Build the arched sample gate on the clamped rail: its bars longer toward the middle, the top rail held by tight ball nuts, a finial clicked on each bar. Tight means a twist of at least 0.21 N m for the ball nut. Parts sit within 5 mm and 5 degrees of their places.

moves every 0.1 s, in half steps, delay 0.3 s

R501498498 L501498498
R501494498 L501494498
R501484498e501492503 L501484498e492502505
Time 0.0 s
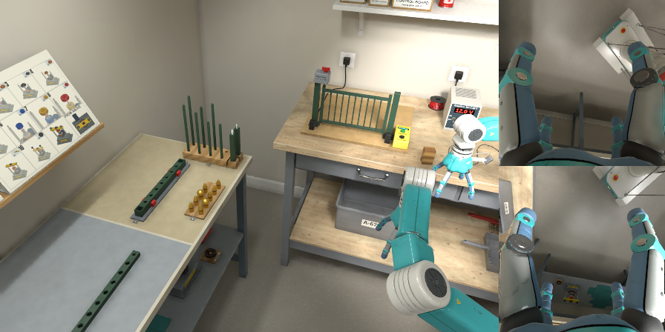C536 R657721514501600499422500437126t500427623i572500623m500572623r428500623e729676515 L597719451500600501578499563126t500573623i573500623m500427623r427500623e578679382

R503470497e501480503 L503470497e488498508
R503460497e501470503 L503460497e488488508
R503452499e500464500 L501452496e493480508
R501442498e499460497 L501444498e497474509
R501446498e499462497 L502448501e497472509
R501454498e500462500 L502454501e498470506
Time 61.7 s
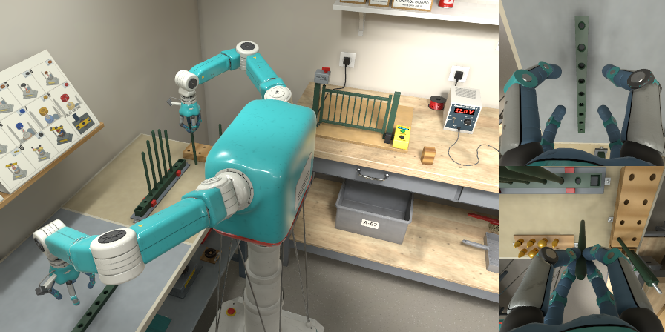C536 R435726613501600500591499540005t500489622i511500623m500508622r492500622e491666659 L370749436500600500409500458068t500541623i541500623m500459623r459500623e425670398

R448496400
R448496400
R450496400
R449498407
R446502422
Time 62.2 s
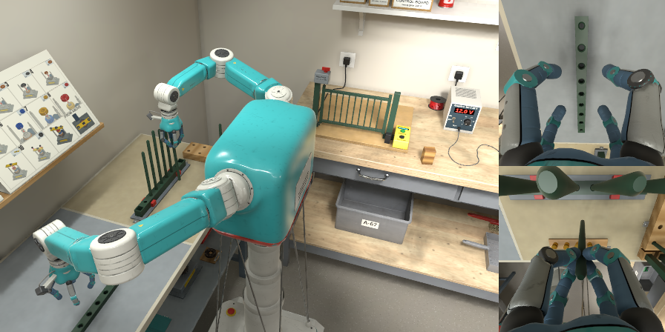C536 R421726586501600500591499540005t500489622i511500623m500508622r492500622e466667642 L370749436500600500409500458068t500541623i541500623m500459623r459500623e425670398

R445508441i476499483m501478484r522499484
R449512466
R455514483
R466510494
R477506500i476499483m501478484r522499484
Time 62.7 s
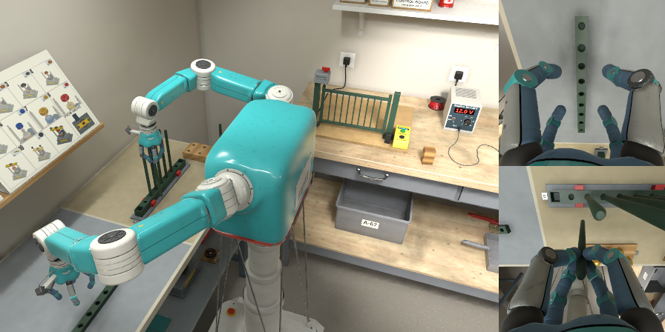C536 R406728563501600500591499540005t500489622i511500623m500508622r492500622e451669620 L370749436500600500409500458068t500541623i541500623m500459623r459500623e425670398

Ri476499483m501478484r522499484
Ri476499483m501478484r522499484
R502498501i476499483m501478484r522499484
Ri476499483m501478484r522498484
Ri476498483m501478484r522498484
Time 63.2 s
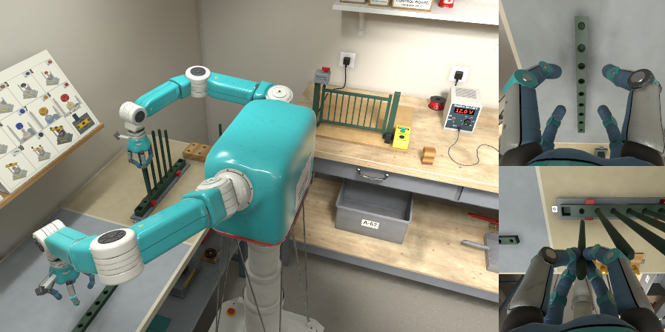C536 R397731561501600500591499540005t500489622i511500623m500508622r492500622e448672613 L370749436500600500409500458068t500541623i541500623m500459623r459500623e425670398

Ri476498483m501478484r522498484
Ri476498483m502478484r522498484
R498496499i476498483m502478484r522498484
R493498502i476498483m502478484r522498484
R490498503i476498483m502478484r522498484
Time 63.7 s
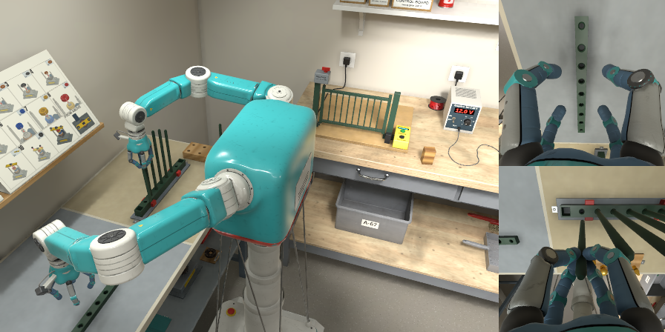C536 R397731562500600500591500540005t500489622i511500623m500508622r492500622e448672613 L370749436500600500409500458068t500541623i541500623m500459623r459500623e425670398

R492500504i476498483m502478484r522498484
R493500502i476498483m502478484r522498484
R491498501t501517489i476498483m502478484r522498484
R491498501i476498483m502478484r522498484
R492498504i476498483m502478484r522498484
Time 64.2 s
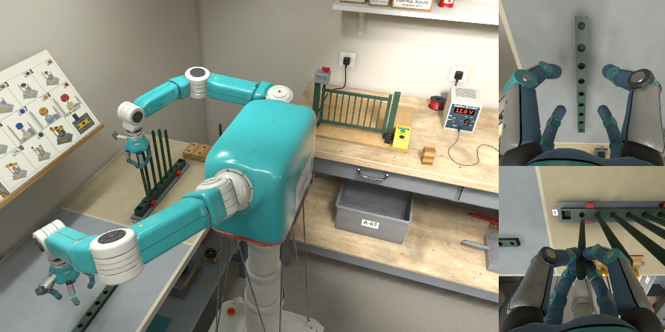C536 R395731562500600500591500540005t500489622i511500623m500508622r492500622e447672612 L370749436500600500409500458068t500541623i541500623m500459623r459500623e425670398

R492500504i475498483m502478484r522498484
R492500504i475498483m502478484r522498484
R493502502i475498483m502478484r522498484
R497504501t501517489i475498483m502478484r522498484
R500506500t501517489i475498483m502478484r522498484
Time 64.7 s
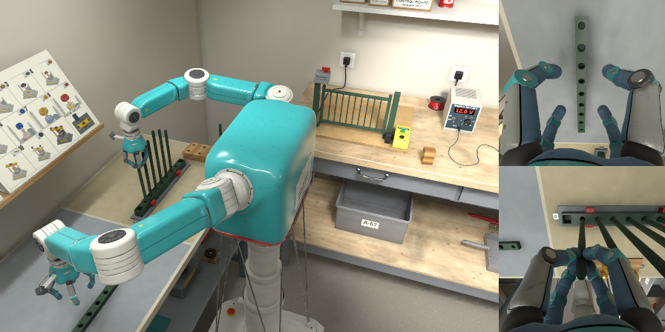C536 R392732563500600500591500540005t500489622i511500623m500508622r492500622e447673610 L370749436500600500409500458068t500541623i541500623m500459623r459500623e425670398

R500508500i475498483m502478485r522498485
R503508499i475498483m502478485r522498485
R503508499t501517490i475498483m502478485r522497485
R503506499t501517489i475498483m502478484r522497484
R503508499t501517489i475497483m502478484r522497484
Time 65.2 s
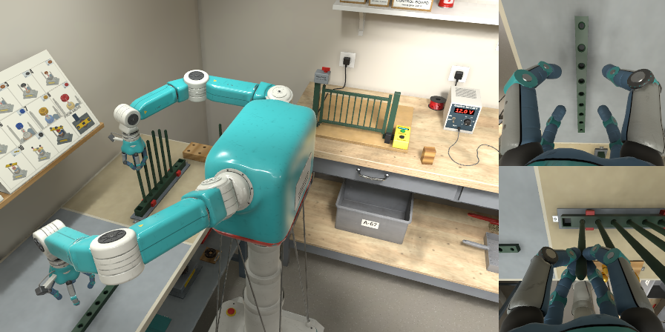C536 R391734563500600500591500540005t500489622i511500623m500508622r492500622e447674610 L370749436500600500409500458068t500541623i541500623m500459623r459500623e425670398

R504508500i475497483m502478485r522497485
R504508501i475497483m502478485r522497485
R502506501i475497483m502478485r522497485
R503506499i475497483m503478485r522497485
R503508499i475497483m503478485r522497485
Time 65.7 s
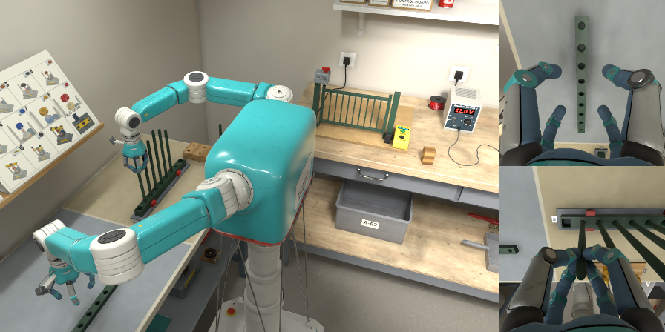C536 R392737563500600500591500540005t500489622i511500623m500508622r492500622e447676610 L370749436500600500409500458068t500541623i541500623m500459623r459500623e425670398

R504508500i475497483m503478485r522497485
R504508500t501517489i475497482m503478484r522497484
R502506501i475497483m503478485r522497485
R502502501i475497483m503478485r522497485
Rt501517490i475497483m503478485r522497485
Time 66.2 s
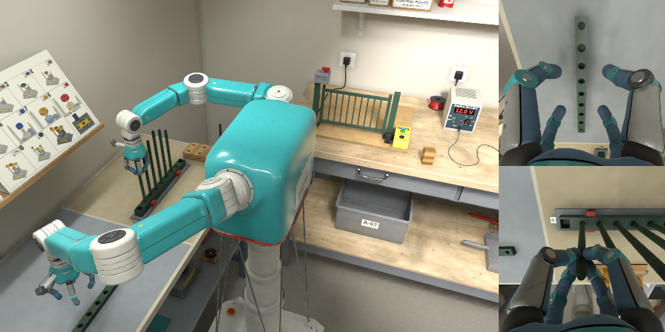C536 R392740563500600500591500540005t500489622i511500623m500508622r492500622e447677610 L370749436500600500409500458068t500541623i541500623m500459623r459500623e425670398

Rt501517490i475497483m503478485r522497485
Rt501517490i475497483m503478485r522497485
Rt501513492i480498487m502483489r517498489
Rt500505498i493499497m501494497r506499497
Rt500499500i501500500m500501500r499500500
R503498499t500498500i502500500m500502500r498500500
R503492499t500497500i503500500m500503500r497500500
R503468499t500496500i504500500m500504500r496500500
R504440500t500491500i509500500m500511500r489500500
R513420500t500493500
R528418500
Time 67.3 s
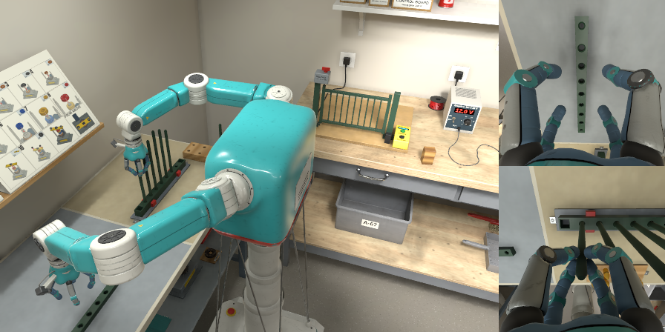C536 R392740563500600500591500540011t500486623i513500623m500511623r489500623e447677610 L370749436500600500409500458068t500541623i541500623m500459623r459500623e425670398

R557436502
R585464506
R600484522m500501500
R599494543
R584498567
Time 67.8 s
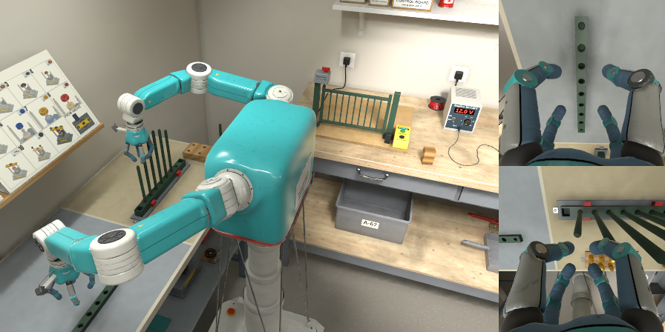C536 R398723563500600500591500540029t500478623i522500623m500521623r479500623e449667615 L370749436500600500409500458068t500541623i541500623m500459623r459500623e425670398

R565498588e564492586
R552498600
R545498602
R545498604
R547498603
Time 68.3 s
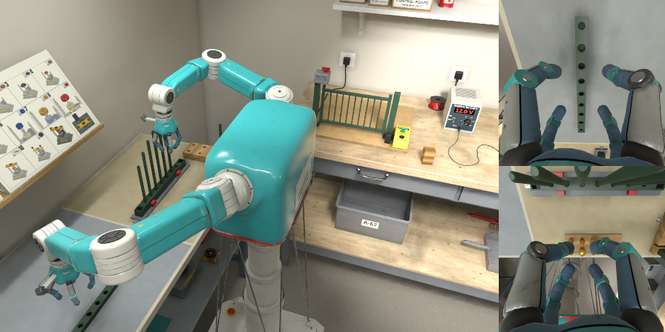C536 R421721578500600500592500540030t500478623i522500623m500522623r478500623e463664637 L370749436500600500409500458068t500541623i541500623m500459623r459500623e425669398

R557498600
R563498594
R570498588
R575498585
R579498580
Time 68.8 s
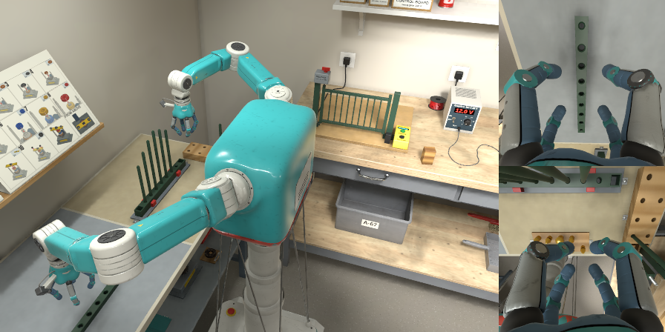C536 R434721606500600500591500540030t500478623i522500623m500522623r478500623e486664656 L370749436500600500409500458068t500541623i541500623m500459623r459500623e425669398

R580498577
R576504571
R567514561
R543530539
R520540520
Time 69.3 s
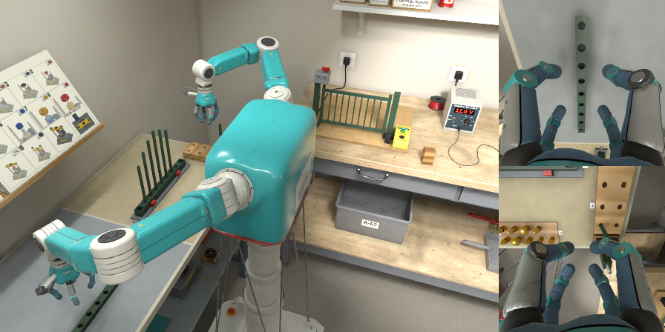C536 R454721629500600500591500540030t500478623i522500623m500522623r478500623e517663665 L370749436500600500409500458068t500541623i541500623m500459623r459500623e425669398

R508528507
hold
hold
hold
R498512499t500503500i496500500m500497500r504500500
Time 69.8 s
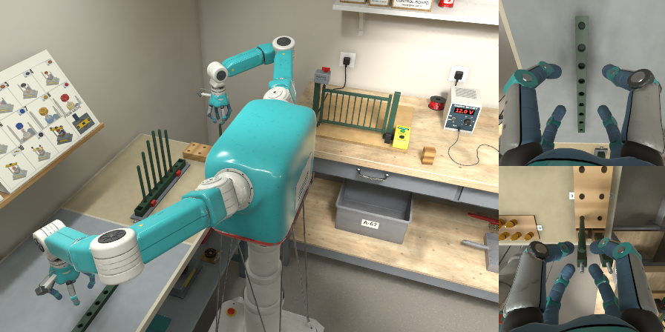C536 R464728638500600500591500541030t500478623i522500623m500522623r478500623e531663664 L370749436500600500409500458068t500541623i541500623m500459623r459500623e425669398

R498528499t500504500i495500500m500496500
R500540500t500504500i495500500m500496500r505500500
R503544499t500504500i495500500m500496500r505500500e490508503
R503538499t500504500i495500500m500496500r505500500
R500524500t500504500i495500500m500496500r505500500
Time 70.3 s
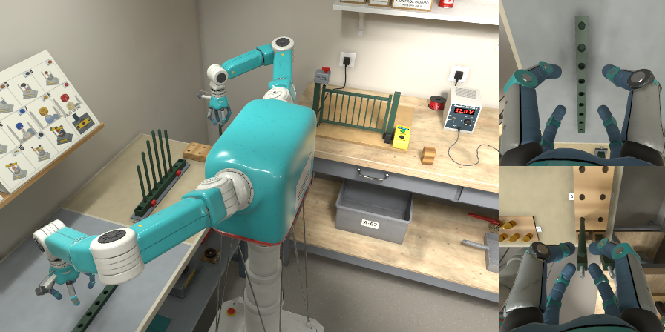C536 R464732638500600500591500540026t500480623i520500623m500520623r480500623e530664665 L370749436500600500409500458068t500541623i541500623m500459623r459500623e425669398

R502512501t500504500i495500500m500495500r505500500
R502502501t500504500i494500500m500495500r505500500
Rt500504500i494500500m500495500r505500500
Rt500504500i498500499m500495500
Rt500501500i497500499m500499500r503500499
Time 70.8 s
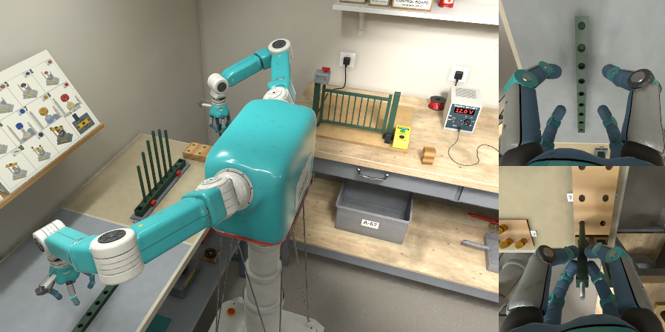C536 R464740638500600500591500540014t500486623i513500623m500514623r487500623e528666665 L370749436500600500409500458068t500541623i541500623m500459623r459500623e425669398

R500494500t500507496i487500493m500489494r512500493
R500478500t500513491i478500486m500480487r521500486
R501458498t500517488i473500480m500475482r526500481
R501442498t500516490i473500481r525500482
R495440496
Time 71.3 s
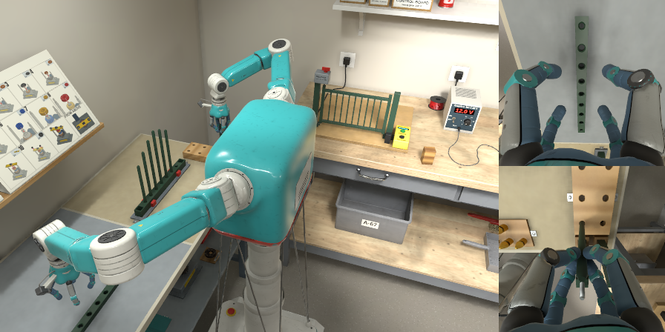C536 R464740638500600500591500540008t500489623i511500624m500511624r489500624e528666665 L370749436500600500409500458068t500541623i541500623m500459623r459500623e425669398

R476456489i474500482
R454476481
R435492474
R426500470
R425504468e412512495
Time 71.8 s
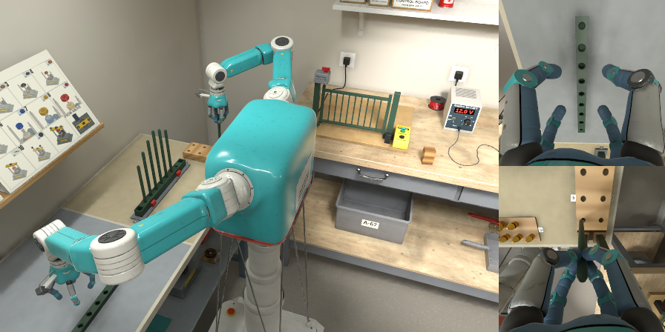C536 R462728637500600500592500540006t500491622i510500623m500510623r491500623e528663664 L370749436500600500409500458068t500541623i541500623m500459623r459500623e425669398

R426506468e415506488
R425506468e416512484
R426504468
R430502470
R438502473
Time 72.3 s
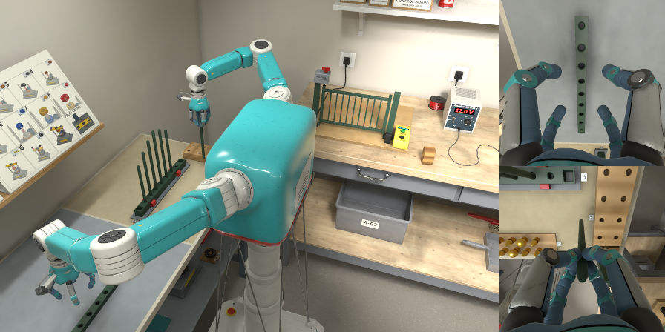C536 R443728629501600500591500540006t500491622i510500623m500510623r491500623e506666664 L370749436500600500409500458068t500541623i541500623m500459623r459500623e425670398

R450502479
R461502484
R473500488
R482498491
R491498495
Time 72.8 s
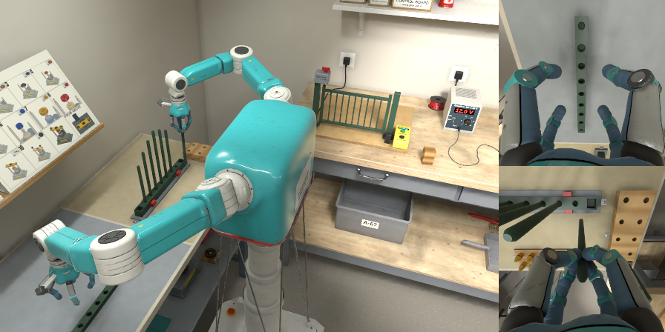C536 R424730622501600500591499540006t500491622i510500623m500510623r491500623e485670657 L370749436500600500409500458068t500541623i541500623m500459623r459500623e425670398

hold
hold
R502496501
hold
hold
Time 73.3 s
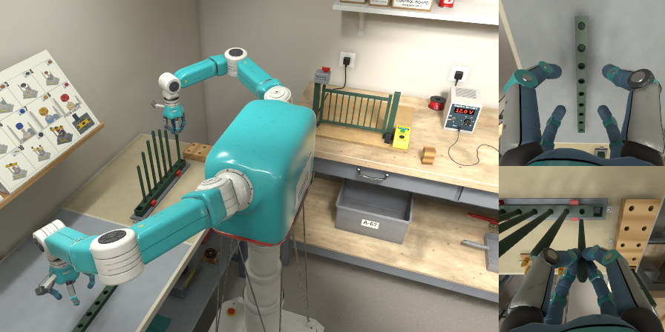C536 R420731620500600500591500540006t500491622i510500623m500510623r491500623e483671656 L370749436500600500409500458068t500541623i541500623m500459623r459500623e425670398

hold
R497498501
R494500504
R492500504
R492500504
R492498504
R492498504
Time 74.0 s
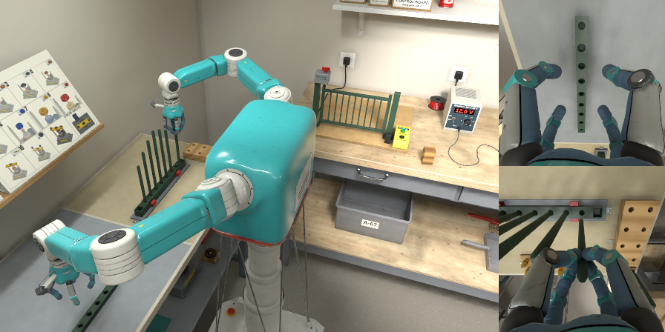C536 R419731621500600500591500540006t500491622i510500623m500510623r491500623e482671655 L370749436500600500409500458068t500541623i541500623m500459623r459500623e425670398

R492498504
R492500504
R494502504
R495504502
R497506501
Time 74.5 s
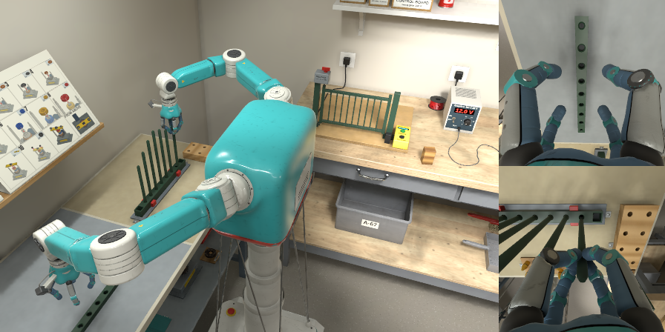C536 R417732622500600500591500540006t500491622i510500623m500510623r491500623e481671655 L370749436500600500409500458068t500541623i541500623m500459623r459500623e425670398

R500508500
R503508499
R503508499
R503508499
R501508498
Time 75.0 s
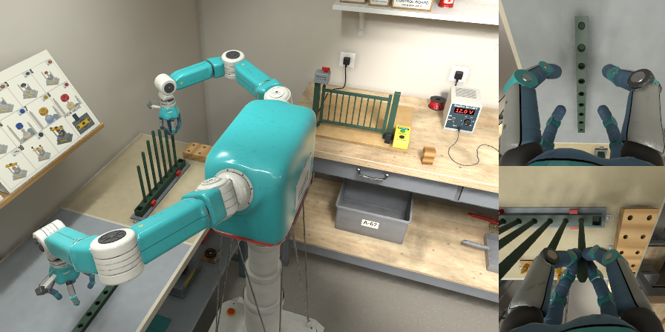C536 R415734622500600500591500540006t500491622i510500623m500510623r491500623e480673654 L370749436500600500409500458068t500541623i541500623m500459623r459500623e425670398

R501508498
R500508500
R502508501
R503508499
R503508499
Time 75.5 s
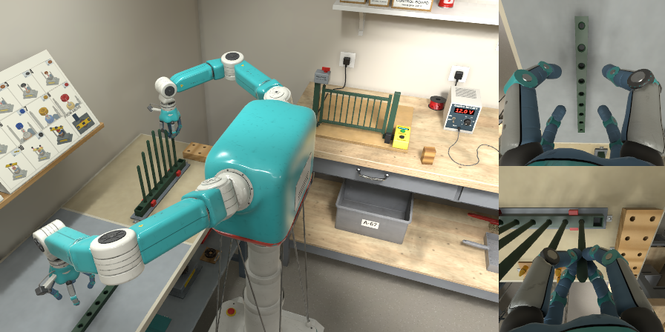C536 R415737622500600500591500540006t500491622i510500623m500510623r491500623e479674654 L370749436500600500409500458068t500541623i541500623m500459623r459500623e425670398

R501508498
R501508498
R502506501
R502502501
hold
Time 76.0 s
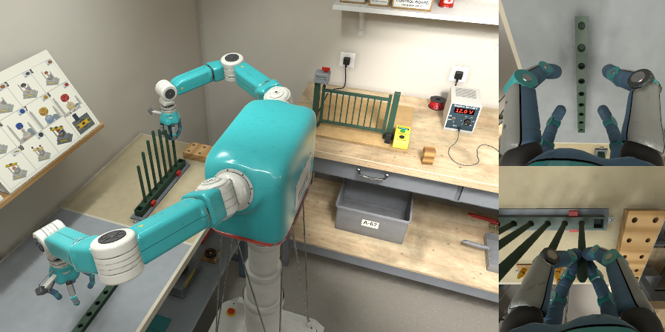C536 R415740622500600500591500540006t500491622i510500623m500510623r491500623e479676654 L370749436500600500409500458068t500541623i541500623m500459623r459500623e425670398

hold
Rt500508496i486500493m501487493r513500493
Rt500500501i499500500m500499500r501500500
R502498501t500499500i501500500m500501500r499500500
R502494501t500498499i502500499m500503499r498500499
R502472501t500497499i503500499m500503499r497500499
R504448500t500493500i508500500m500507500r492500500
R515442499i507500500
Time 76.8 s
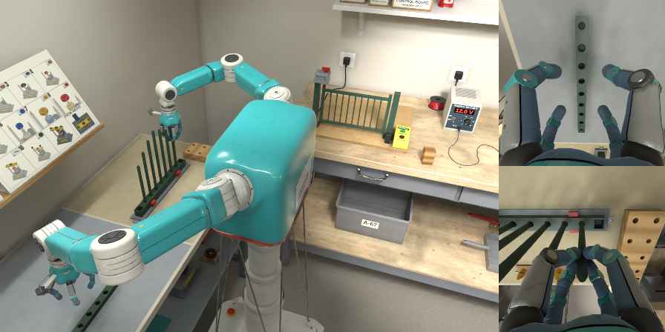C536 R415740622500600500591500540009t500489623i512500624m500512623r489500623e479676654 L370749436500600500409500458068t500541623i541500623m500459623r459500623e425670398

R530450500
R558470504r498500500
R587486507
R605496511t500499500e586480534
R608500514
